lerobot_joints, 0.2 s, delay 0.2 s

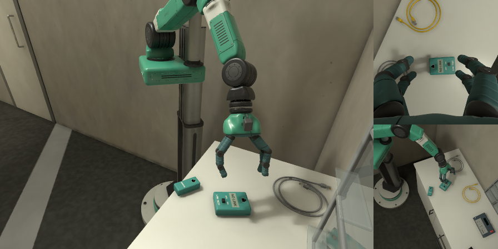R joints -101 60 79 150 -17 -34, -35 683 144, 6 45 -89, 95 -29 -8, 87, tips 18 -51 147, 18 52 147, -18 51 147, -18 -52 147. Torso joints 916. Camera 231 1047 508, -25 -84 -48, -96 27 2
{"j1.pos": -101.0, "j2.pos": 59.6, "j3.pos": 79.4, "j4.pos": 150.2, "j5.pos": -17.3, "j6.pos": -34.1, "grip.pos": 69, "thumb_x.pos": 18.4, "thumb_y.pos": -51.4, "thumb_z.pos": 146.6, "index_x.pos": 18.4, "index_y.pos": 51.6, "index_z.pos": 146.6, "middle_x.pos": -18.4, "middle_y.pos": 51.5, "middle_z.pos": 146.9, "ring_x.pos": -18.4, "ring_y.pos": -51.6, "ring_z.pos": 146.6, "t1.pos": 915.7}

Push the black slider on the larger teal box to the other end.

{"j1.pos": -101.1, "j2.pos": 58.4, "j3.pos": 80.4, "j4.pos": 150.7, "j5.pos": -17.7, "j6.pos": -34.6, "grip.pos": 70, "thumb_x.pos": 18.4, "thumb_y.pos": -52.0, "thumb_z.pos": 146.5, "index_x.pos": 18.4, "index_y.pos": 52.5, "index_z.pos": 146.5, "middle_x.pos": -18.4, "middle_y.pos": 52.3, "middle_z.pos": 146.9, "ring_x.pos": -18.4, "ring_y.pos": -52.4, "ring_z.pos": 146.5, "t1.pos": 915.8}
